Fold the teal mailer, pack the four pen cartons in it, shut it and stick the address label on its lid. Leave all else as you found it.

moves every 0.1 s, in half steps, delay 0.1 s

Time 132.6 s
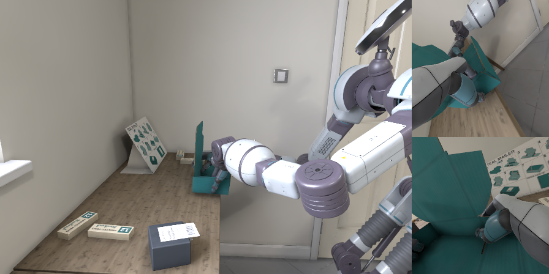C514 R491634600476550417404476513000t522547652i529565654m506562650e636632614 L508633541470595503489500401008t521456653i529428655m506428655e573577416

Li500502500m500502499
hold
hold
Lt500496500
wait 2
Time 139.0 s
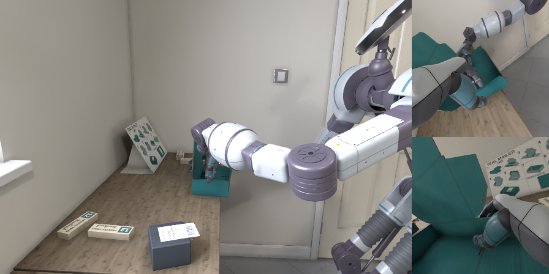C514 R491634600476551417404476513040t521528654i530588654m506588654e636633614 L503617534493600501487500401031t521468653i530417654m506417654e568567420

hold
hold
L500508503
L499514504
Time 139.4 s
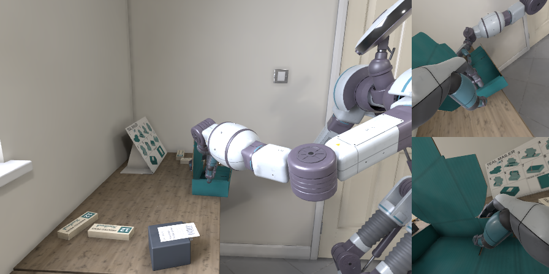C514 R491634600476551417404476513040t521528654i530588654m506588654e636633614 L503617534493600501487500401031t521468653i530417654m506417654e568567420

L500518506
L500514503
L500516500
L501522499m500499501
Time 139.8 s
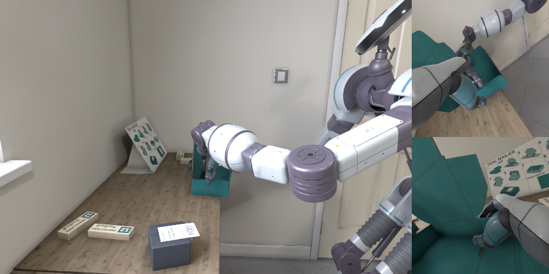C514 R491634600476551417404476513040t521528654i530588654m506588654e636632614 L503619535493600501487500401029t521468653i530418654m506418654e568568421

L501526499
L500532497i500498501m500498502
L500536497m500497502
L498540496i500496502m500496503
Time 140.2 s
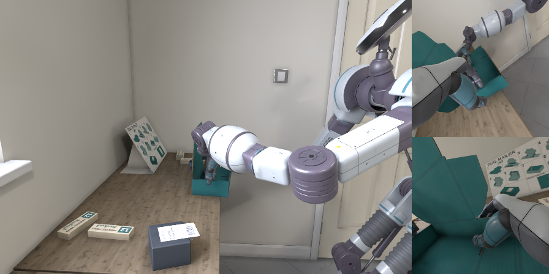C514 R491634600476551417404476513040t521528654i530588654m506588654e636632614 L503619535493600503487502401028t521468654i530419654m506419653e568569421

Lm500495504
Li501494502m500494504
Lm500493504
L498540496i501493502m500492504
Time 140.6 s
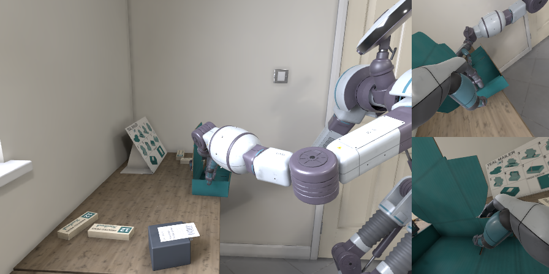C514 R491634600476551417404476513040t521528654i530588654m506588654e636632614 L503619535492600504487503401027t521468654i530420654m506420653e569570421

hold
R496500502499502499500t500497500i500503500m500503500 L498536496t500502500i500489502m500488505
R496498504499506499500t500494500i500507500m500506500 L498530496t500506500i500484502m500483505
R497496506499508499500t500490500i500510500m500509500 L498522496t500509500i500479501m500478504
R499494507499510499500t500489500i500511500m500511500 L500516497t500511500i500482500m500474504
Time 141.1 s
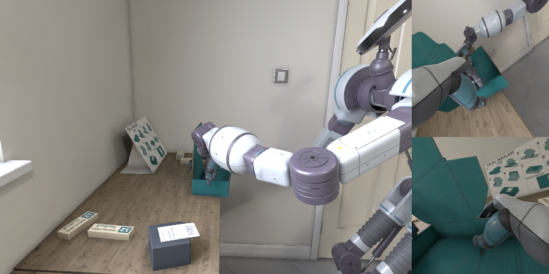C514 R491633600475550417404476515045t521525654i530591654m506591654e636633614 L503619535492600504487503401034t521470654i530413655m506418653e569570420

R500492508497510497500t500488500i500511500m500511500 L500512500t500511500i500493499m500470504
R502490507497510497500t500488500i500511500m500511500 Lt500512500i500496499m500468502
R503488508497512497500t500488500i500511500m500511500 Lt500512500i500496499m500493498
R505488510497512497500t500489500i500511500m500512500 L501496499t500512500i500492500
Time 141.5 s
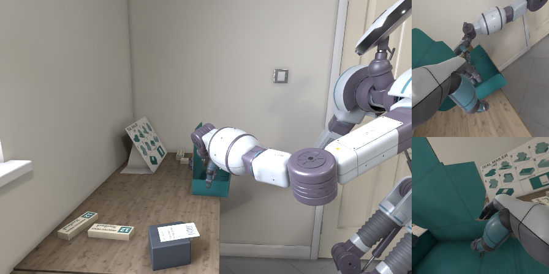C514 R491632602470549418405478522072t521512654i530605655m506604655e639634613 L503621535493600502487501401070t521483654i530397655m506387656e568570421

R505490513497512497500t500489500i500511500m500512500 Lt500512500i500490500m500502499
R503488517499512499500t500489500i500511500m500511500 Lt500512500i500489500m500496500
R505488521497514497500t500489499i500507501m500511500 Lm500495500
R506488522497514497500t501489498i500507500m500511500
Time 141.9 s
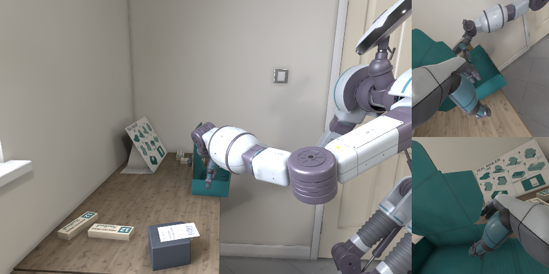C514 R492629605464549420407480530101t521497654i530619655m506619655e642635612 L503621534493600501487500401091t521497654i530386655m506386655e568570421

R509488522497514497500i500506499m500508500 L504490501e496488496
R509486522497514497500i500506499 L508470500
R509482522498514496500 L513456501500494500500
R509478522497512494500 L516456509501480499500
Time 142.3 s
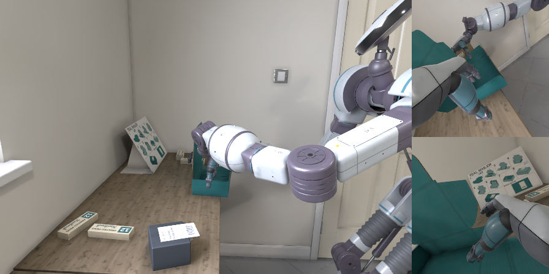C514 R493626610456548424410483541119t522487652i530629654m506630655e646636612 L504617535493600501487500401099t521502654i530382655m506382655e568567419

R513476521498508493500 L516468518503464497500
R515476522498508493500 L512484525504452496500
R518476519498508493500 L511494529504448496500
R522478515498506493500 L511498532504446496500e504500493
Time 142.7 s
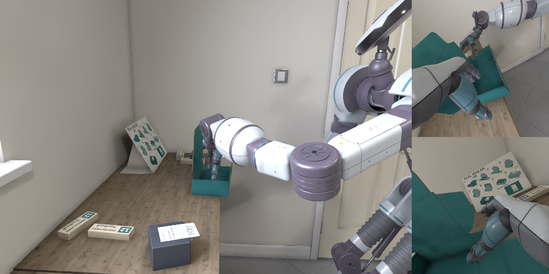C514 R495621615454549426413488547119t522487652i530628654m506630655e648636614 L507611538495600501514502401099t521502654i530382655m506382655e569566416

R527480509498504493500 L511498529504446496500e503500497
R534482502498502493500 L511500529504446496500e502508504
R539488496498500493500 L511500529504446496500e500516511
R541490495501498493500 L512498531506444497500e499520518
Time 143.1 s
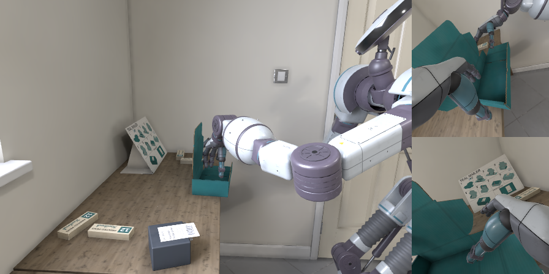C514 R500617616454550427413492549119t522487652i530628654m506630655e651635615 L509611544497600502545503411099t521502654i530382655m506382655e569566416

R541490497503498491500 L509496531506444497500
R541492500505500491500 L509498531504446496500
R542494502510500490500 L511500529504446496500
R541496503514500488500 L512500531503446497500
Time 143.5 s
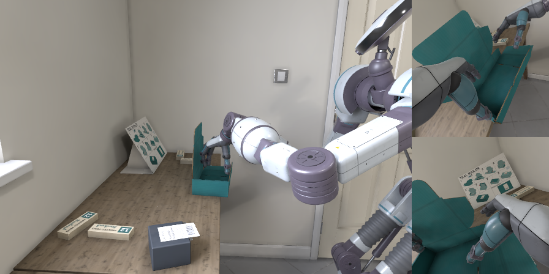C514 R509615616457554428413496549119t522487652i530628654m506630655e657635617 L511610550499600505576504435099t521502654i530382655m506382655e568570421

R541496506515500487500 L511500529501444496500e490520557
R540498507518500487500 L512498531501444496500e489516564
R537500507518500487500 L504504528501450496500e491516563
R538500506518498487500 L491516524500462497500
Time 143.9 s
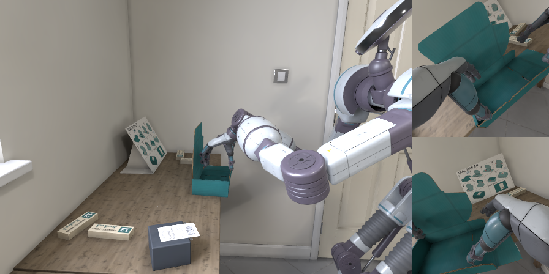C514 R517615617461564434413498549119t522487652i530628654m506630655e663633622 L513610556500600508595503468099t521502654i530382655m506382655e567575432

R537502505518498487500 L474532516500476497500
R536506506517500488500 L464544510500488500500
R526516505514500491500 L468558505
R516526504510500493500 L482572502e511524505
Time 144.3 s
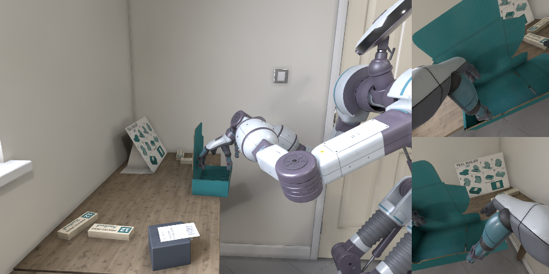C514 R526617619468576444413500549119t522487652i530628654m506630655e669630629 L508616560500600509599501488099t521502654i530382655m506382655e567580442

R504530504 L493580502e514528502
R499532504 L494578500e516530501
R496534504 L492566500e514528502
R496532504 L490550502t500501499m499499500e510520504
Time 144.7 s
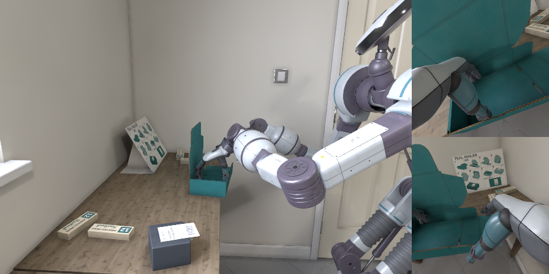C514 R527622619470579446413500549119t522487652i530628654m506630655e670630628 L506630560500600509599501487099t521501654i530382655m506382655e569584442

R496530504 L493536502
R496526502 L496532499
R496518502 L499526499t500502499m500498500
L499526499
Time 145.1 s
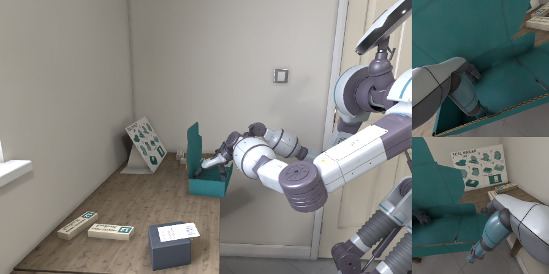C514 R526628620470578446413500549119t522487652i530628654m506630655e671631626 L504636560498600509599503487098t521502653i530382655m506384654e571587443

hold
Lm500497501
Lt501501500m500496501
Lm500495501
Lt501501501
R496504502 Lm500494501
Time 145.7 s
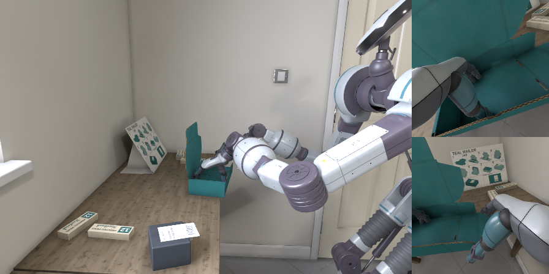C514 R526629620469579446413500549119t522487652i530628654m506630655e671631626 L504637560498600509599503488099t521502653i530382655m506384654e571587443

R493504502
hold
Lm500493502
hold
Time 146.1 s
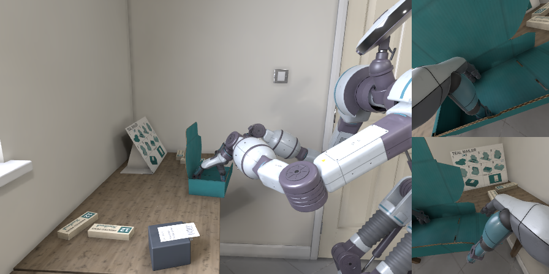C514 R526629620469578446413500549119t522487652i530628654m506630655e671631626 L504637560499600509599502488098t521502654i530382655m506384654e571587443

hold
Lt501503499m500492501
hold
Lm500491501
hold
Lm500490501
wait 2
Lt501503500m501489501
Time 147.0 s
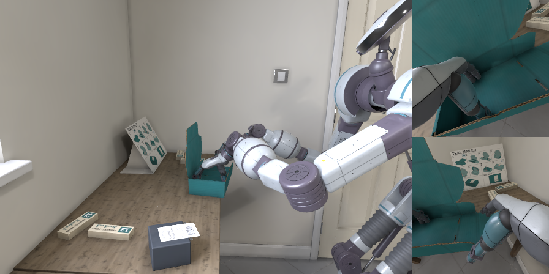C514 R526629620469578446413500549119t522487652i530628654m506630655e671631626 L504636560498600508599503488099t521502653i530382655m506383655e571587443

hold
hold
Lm500490500
hold
Lt501504499
hold
hold
Lm500492500
Lt501504500
Lm500493500
hold
hold
hold
Lt501505499
Lm499494500
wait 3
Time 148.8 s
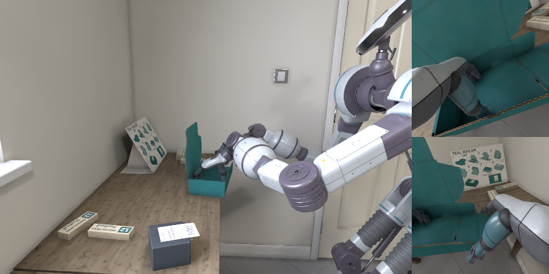C514 R526629620469578446413500549119t522487652i530628654m506630655e671631626 L504637560498600509599503487101t521503653i530382655m506381654e571587443

hold
Lm500495500
Lm500495501
hold
hold
Lm500495501
hold
Lt502503499m500496501
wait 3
Lt501502500m499496501
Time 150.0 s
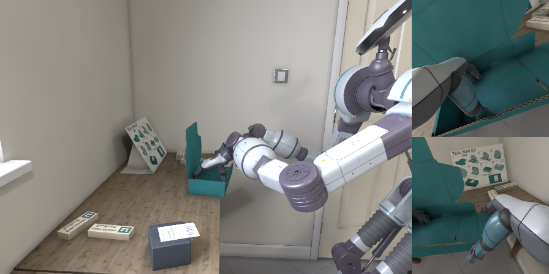C514 R526629620469578446413500549119t522487652i530628654m506630655e671631626 L504637560498600508599503488101t521503653i530382655m506381654e571587443

hold
Lt501501500
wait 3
Lt501501501
hold
hold
Lm500497500
Lt500496500i500503500m500501500
